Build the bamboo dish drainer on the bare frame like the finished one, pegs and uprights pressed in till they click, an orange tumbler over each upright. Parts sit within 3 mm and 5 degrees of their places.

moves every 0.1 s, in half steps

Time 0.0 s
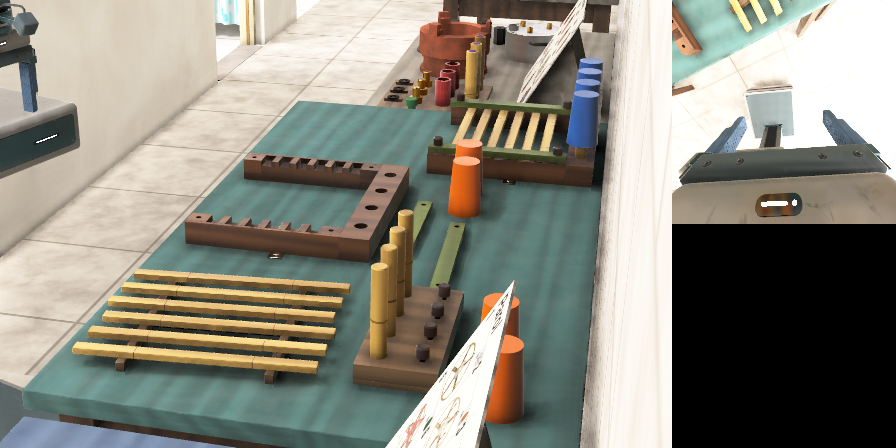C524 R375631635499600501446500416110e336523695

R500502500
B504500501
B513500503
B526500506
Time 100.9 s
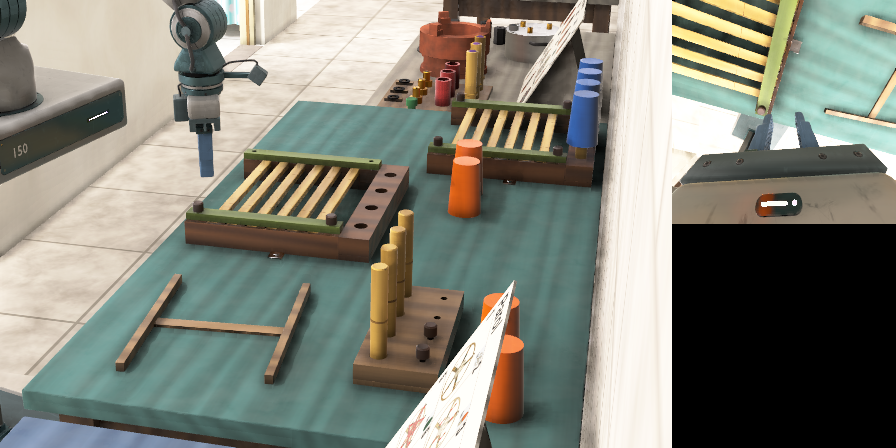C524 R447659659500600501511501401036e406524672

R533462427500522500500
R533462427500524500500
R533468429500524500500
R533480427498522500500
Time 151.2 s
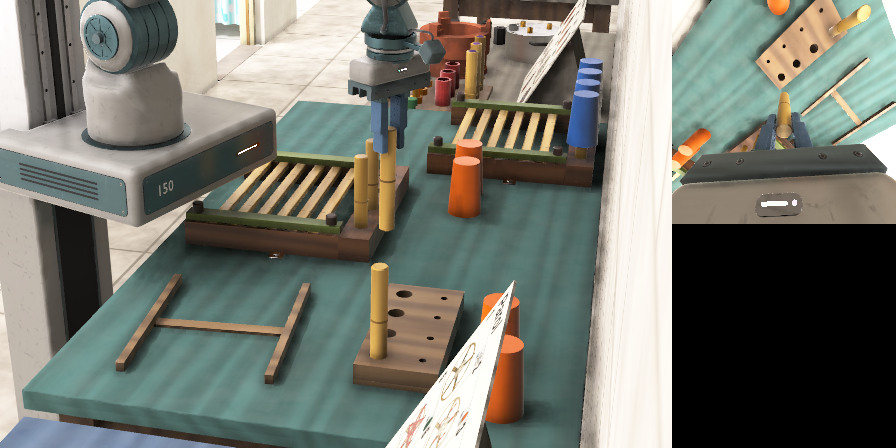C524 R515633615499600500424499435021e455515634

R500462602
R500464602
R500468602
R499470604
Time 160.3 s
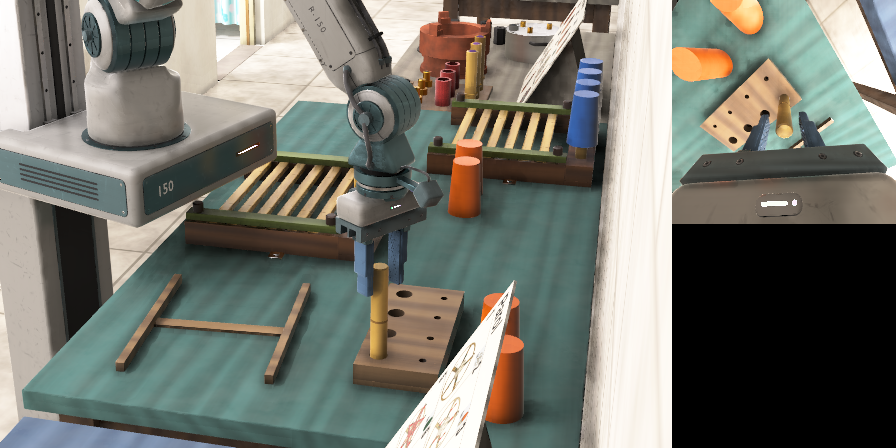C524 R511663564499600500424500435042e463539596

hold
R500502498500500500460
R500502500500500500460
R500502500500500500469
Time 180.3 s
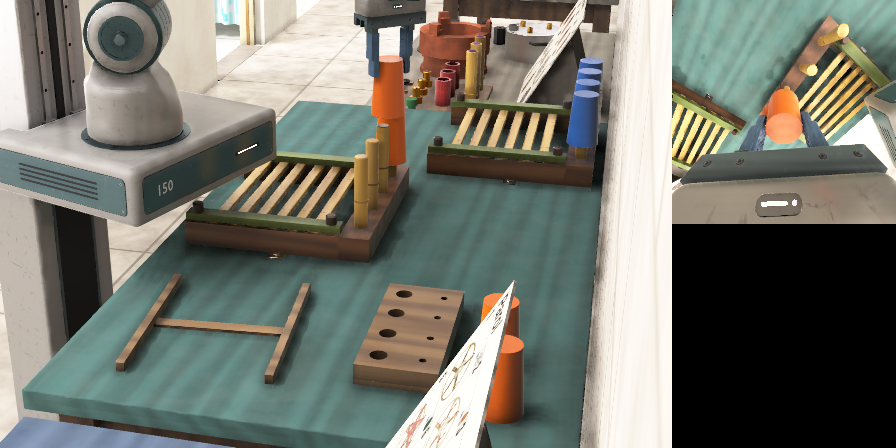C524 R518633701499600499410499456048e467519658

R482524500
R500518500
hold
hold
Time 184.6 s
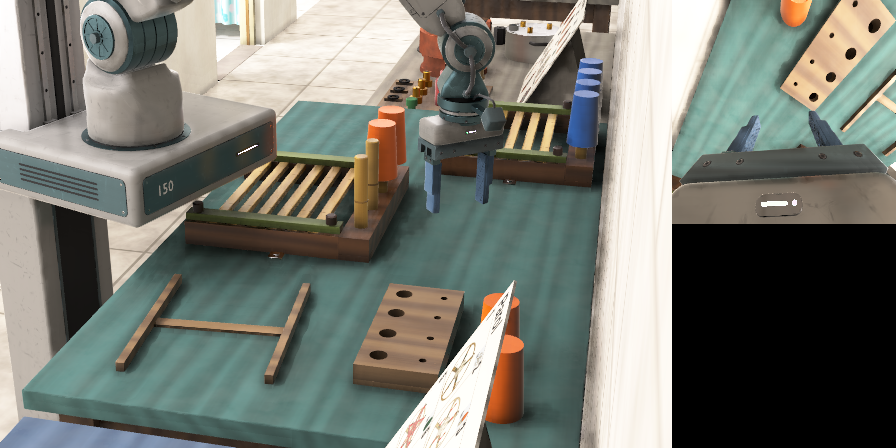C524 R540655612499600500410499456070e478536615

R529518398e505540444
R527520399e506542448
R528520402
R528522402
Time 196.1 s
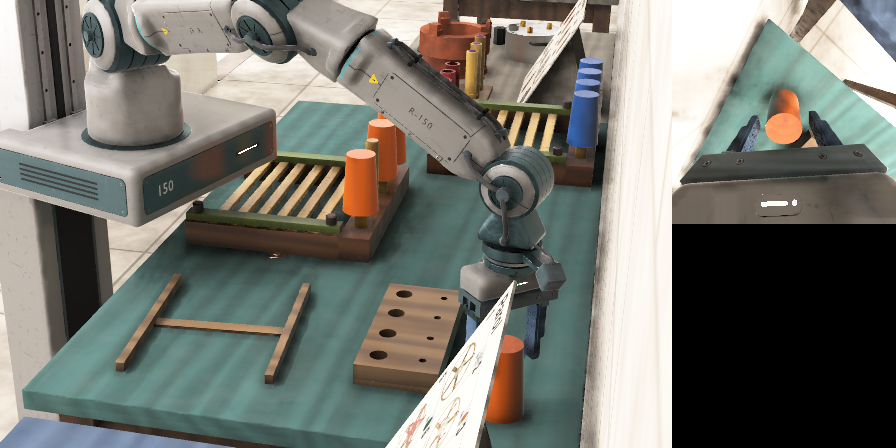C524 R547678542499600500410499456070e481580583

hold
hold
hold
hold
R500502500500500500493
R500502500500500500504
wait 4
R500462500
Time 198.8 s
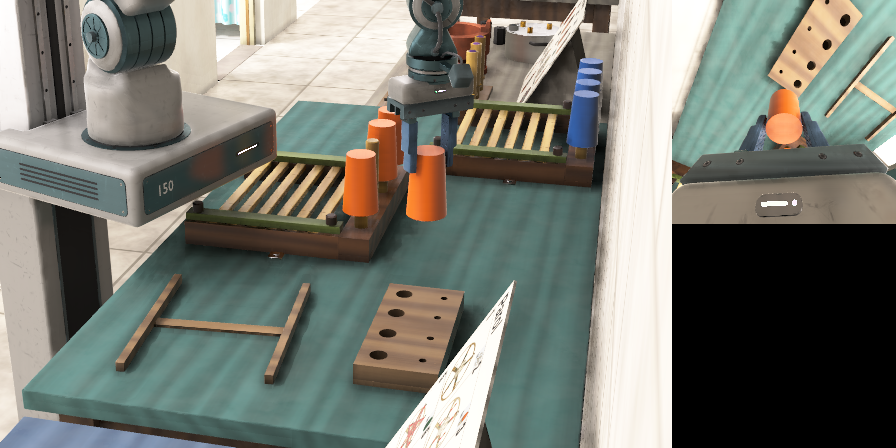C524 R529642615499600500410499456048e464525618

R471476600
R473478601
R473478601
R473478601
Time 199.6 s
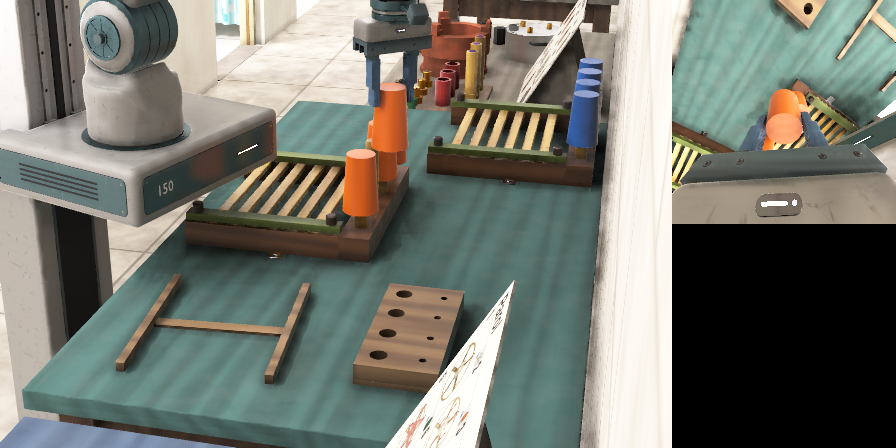C524 R517631661499600500410499456048e456514640

R471490602
R474504599e507500528
R476518589e520506522
R485526554e524508513
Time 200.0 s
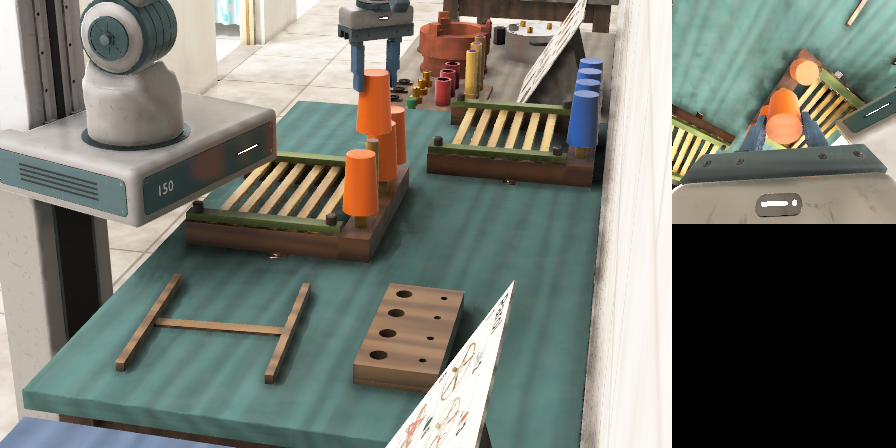C524 R513632680499600499410499456048e458514647

R494526519
hold
R500506498
hold
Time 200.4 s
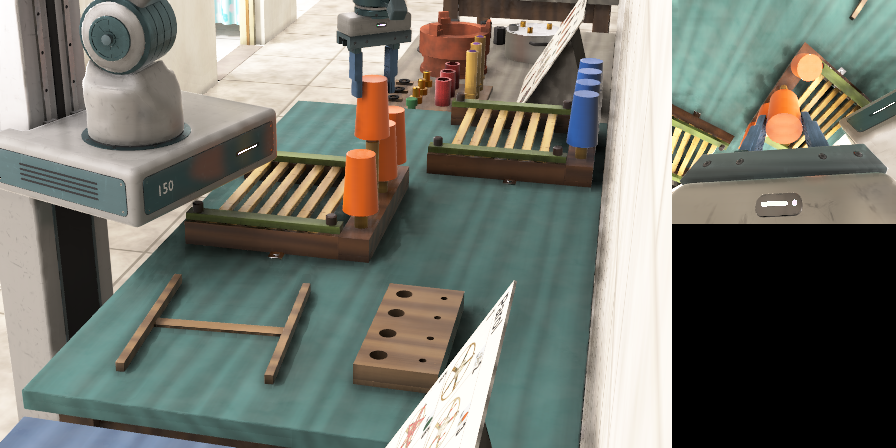C524 R512635682499600500410499456048e461515647

hold
hold
R500542498
R498584498
R500602500
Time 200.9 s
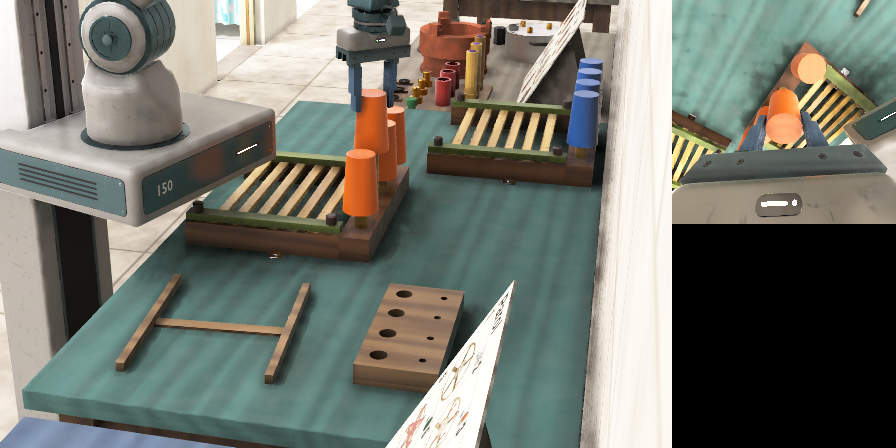C524 R512644682499600500410499456048e467519648

R500596500
R498570500
R500540500
R500518500
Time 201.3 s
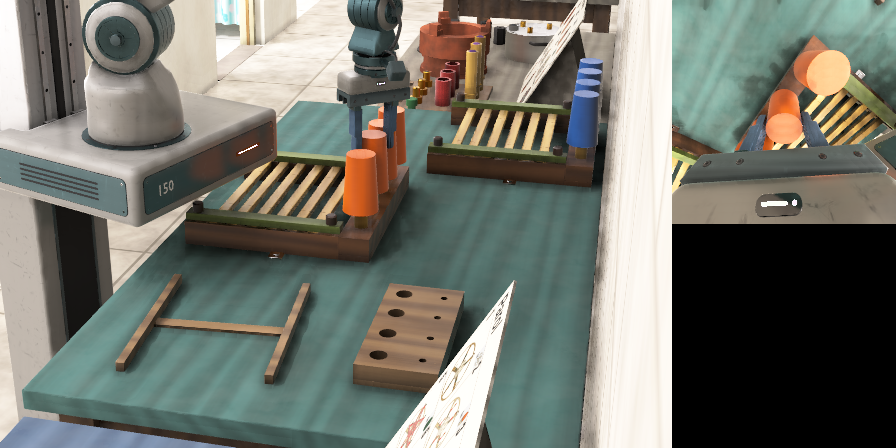C524 R512659682499600500410499456048e479526652

R498510500
R500506500
hold
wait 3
R500502500500500500514
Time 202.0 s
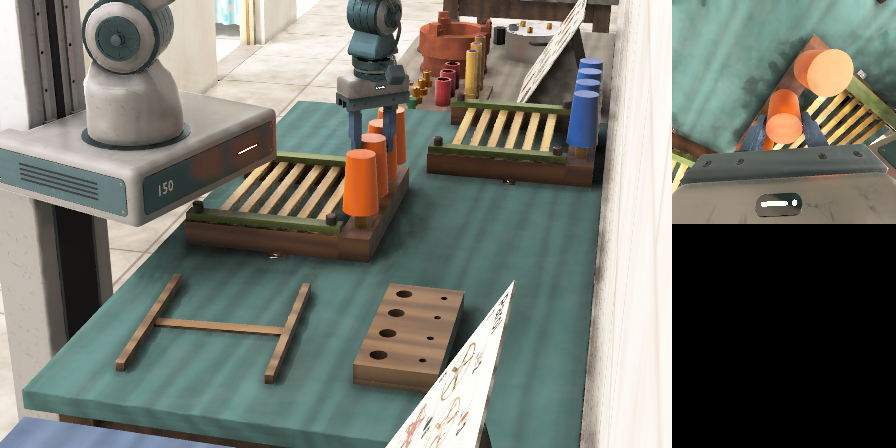C524 R512660682499600500410499456048e479526652

hold
hold
hold
R500478500
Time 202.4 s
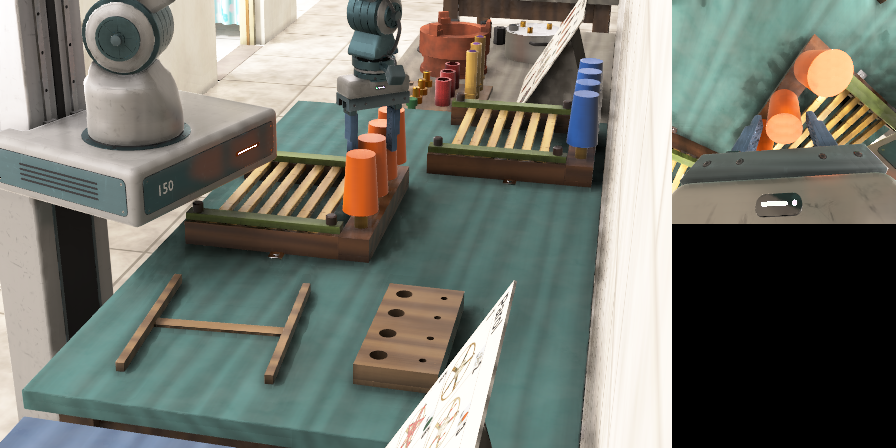C524 R512660682499600500410499456062e479526652

R500432500e449466471
R495400497e423452468
R485394493e408448479
R479396494500500500538
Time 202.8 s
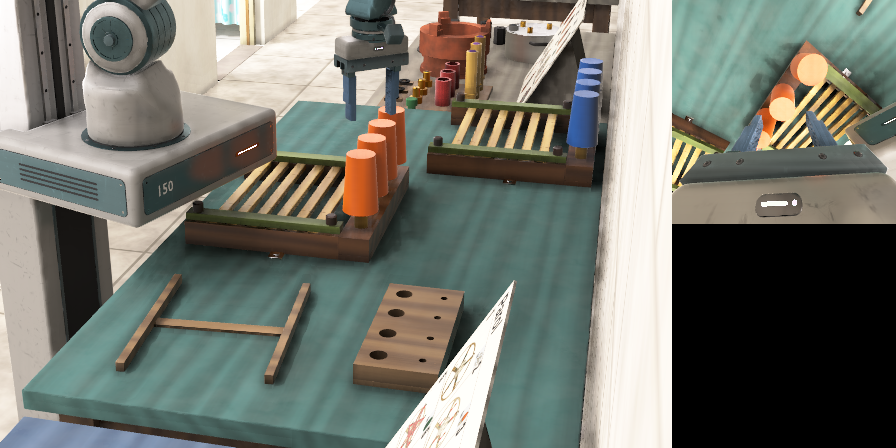C524 R511644682499600500410499456062e464517647

R475398493
R477422493
R488464498
hold
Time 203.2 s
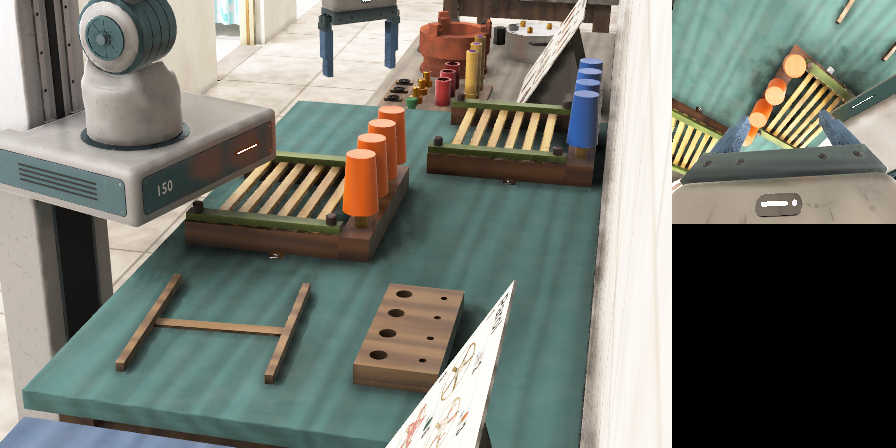C524 R506625681500600500410500456100e447510650

hold
hold
hold
hold
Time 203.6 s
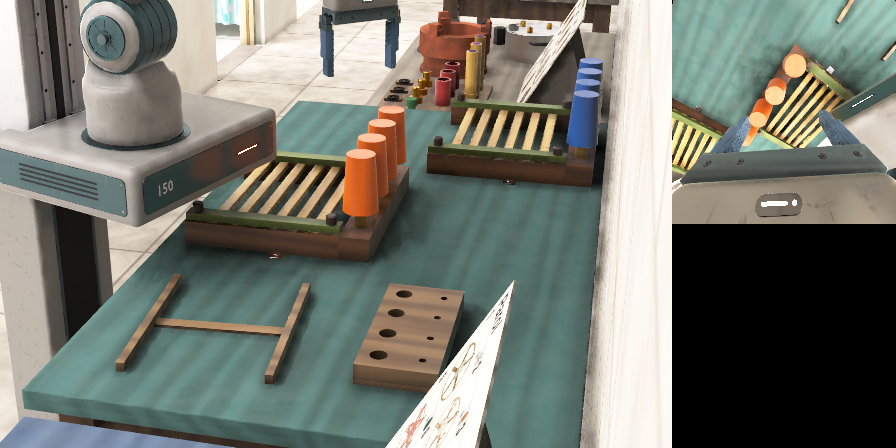C524 R507625681499600500410499456100e448510650

hold
hold
hold
hold
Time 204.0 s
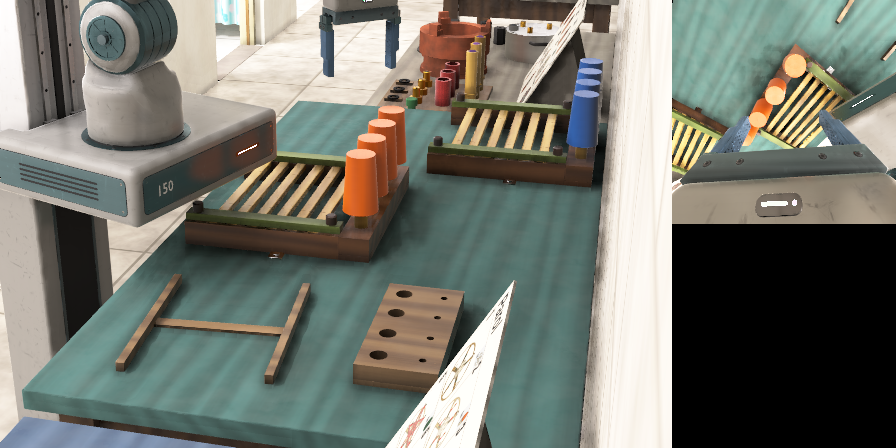C524 R507625681499600500410499456100e448510650

hold
hold
hold
hold
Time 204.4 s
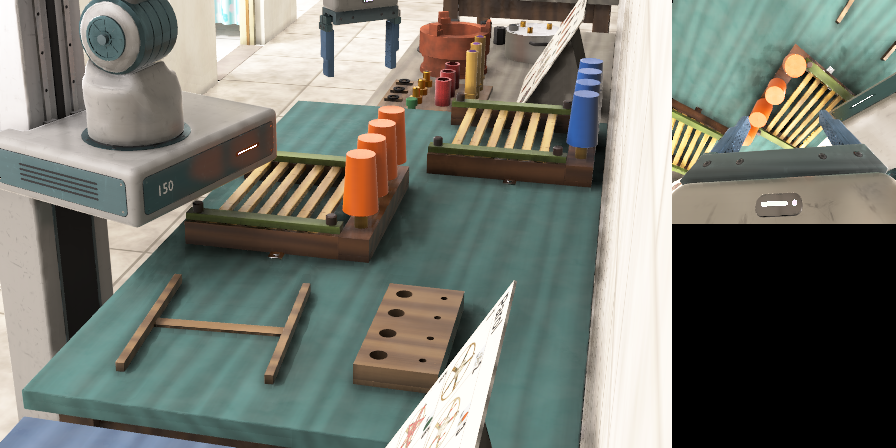C524 R507625681499600500410499456100e448510650

done
